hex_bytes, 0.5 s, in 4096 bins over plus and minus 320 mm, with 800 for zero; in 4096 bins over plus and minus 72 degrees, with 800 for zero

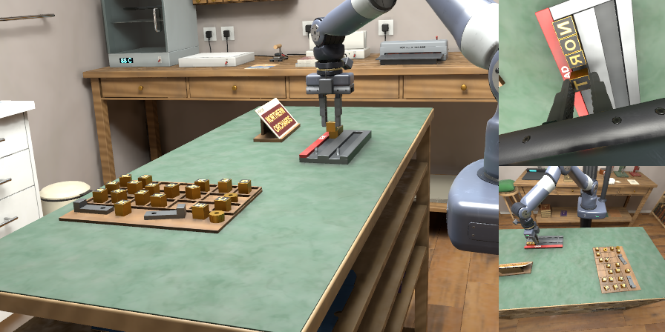R 187 321 1551, 1 100 0, 93 -1 -37, 23. Base. Camera 1243, -2 26 96, 100 6 0

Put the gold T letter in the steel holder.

811801876800800800FFD800800800
